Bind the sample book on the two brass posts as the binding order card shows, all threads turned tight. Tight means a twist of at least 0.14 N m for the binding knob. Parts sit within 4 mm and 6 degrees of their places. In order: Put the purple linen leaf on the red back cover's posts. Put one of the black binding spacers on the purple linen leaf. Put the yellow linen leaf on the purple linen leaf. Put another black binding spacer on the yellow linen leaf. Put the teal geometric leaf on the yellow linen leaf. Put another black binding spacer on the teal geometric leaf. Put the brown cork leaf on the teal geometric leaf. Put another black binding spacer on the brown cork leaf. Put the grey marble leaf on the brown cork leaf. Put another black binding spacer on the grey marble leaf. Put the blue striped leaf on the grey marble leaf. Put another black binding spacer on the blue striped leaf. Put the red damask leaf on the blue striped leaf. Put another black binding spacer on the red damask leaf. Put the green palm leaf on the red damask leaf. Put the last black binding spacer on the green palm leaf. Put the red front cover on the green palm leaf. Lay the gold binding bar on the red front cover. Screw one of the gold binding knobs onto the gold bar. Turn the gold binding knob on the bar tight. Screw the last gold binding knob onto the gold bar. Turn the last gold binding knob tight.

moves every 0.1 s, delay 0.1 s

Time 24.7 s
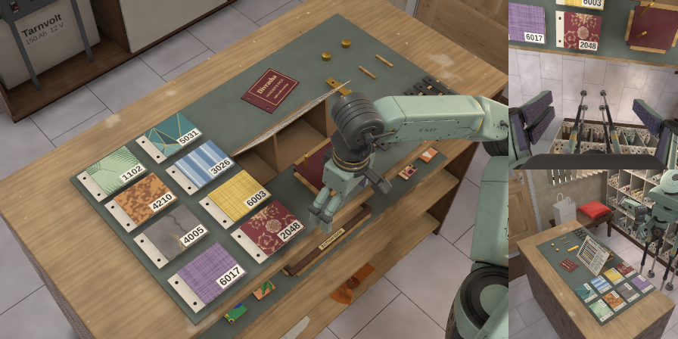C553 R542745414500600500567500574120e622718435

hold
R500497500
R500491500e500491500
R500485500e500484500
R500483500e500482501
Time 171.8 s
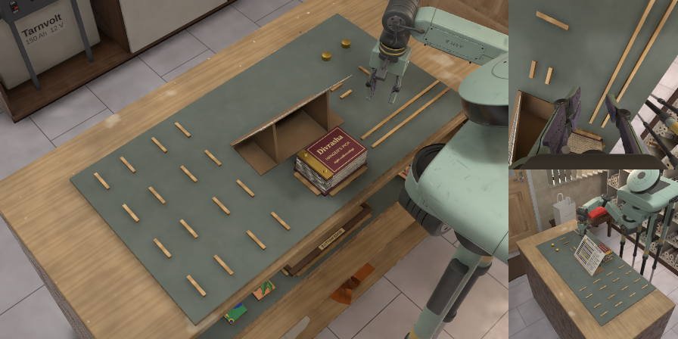C553 R579777522500600499591500458042e657734481

R469503550501488500500
R465503549501489500500
R464503547502489500500
R464503547502489500500
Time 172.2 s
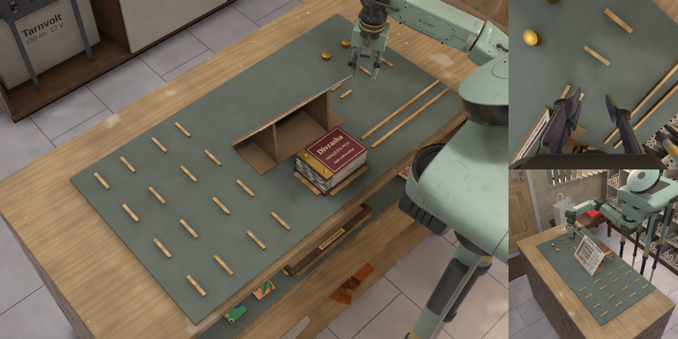C553 R569779543500600498597500474042e642736495

R464504547502489500500
R465505547501490500500
R468507544501491500500
R477510534501494500500
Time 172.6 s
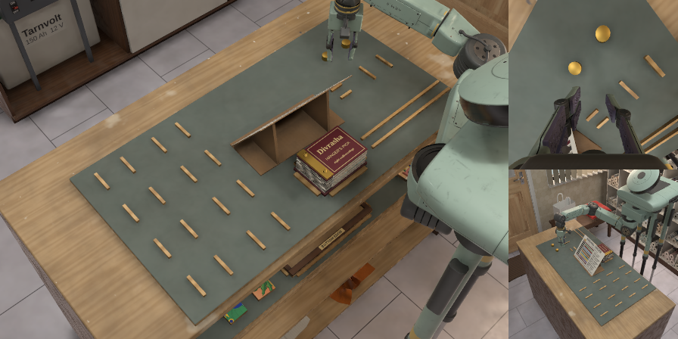C553 R555780562500600499599500489042e623737506

R487513522502497500500
R495509511
R497504504
hold
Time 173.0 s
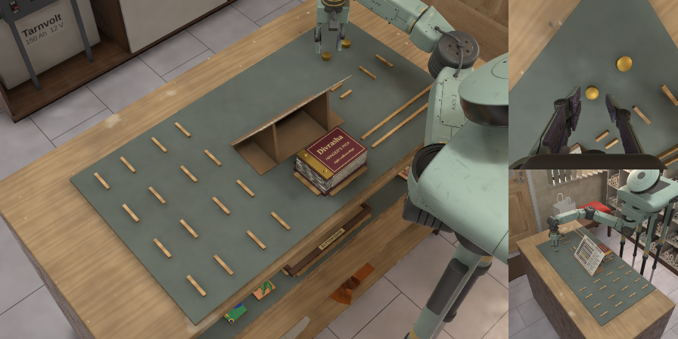C553 R550784573500600500600500494042e613739510

hold
hold
hold
R499507499500500501500
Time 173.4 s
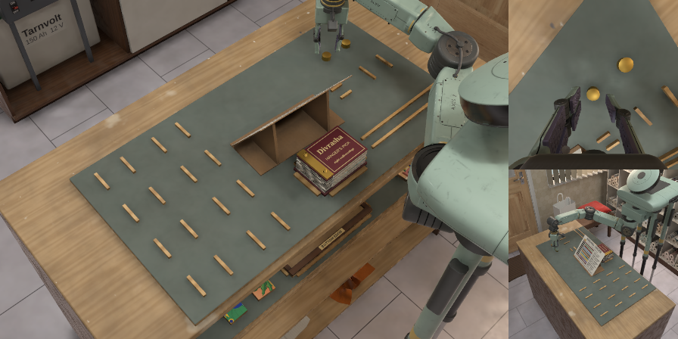C553 R549785573500600500600500494042e613739510

R499514499
R500517499
R500513500500500500470
hold
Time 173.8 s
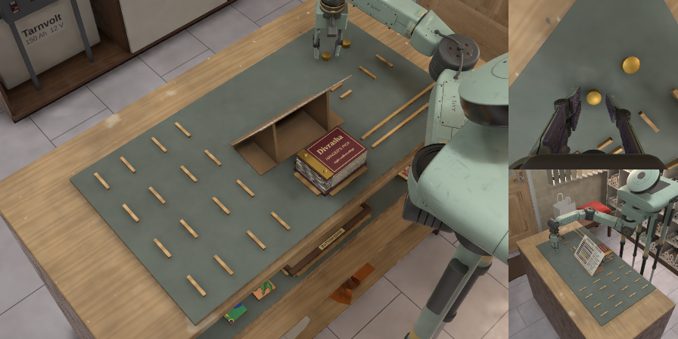C553 R549790572500600500600500494042e614742510

R500501500
hold
hold
hold
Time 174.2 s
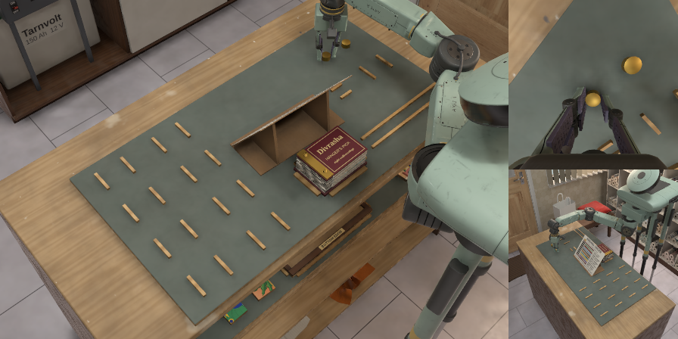C553 R549790572500600500600500494025e614742510

hold
hold
R500490499
R502480496500499500500
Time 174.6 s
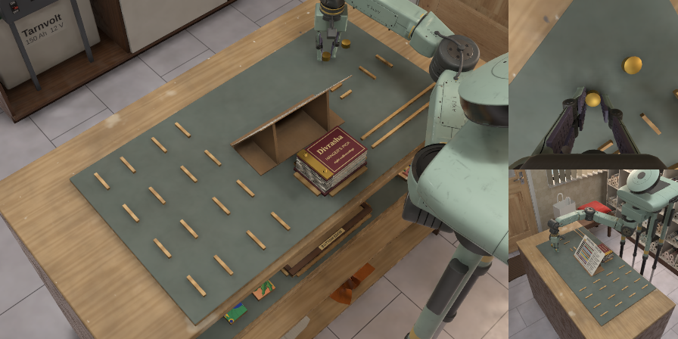C553 R549790572500600500600500494024e614742510

R509472484500493500500
R518473470500486500500
R525480457499480500500
R528487450499477500500
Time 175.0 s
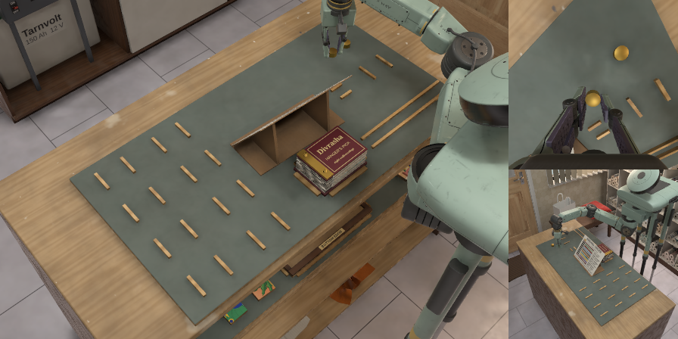C553 R554780564499600501600501507024e620738508

R529493448499476499500e547486473
R529495448499477499500e544485471
R528495446498476499500e541493471
R526494445498475500500
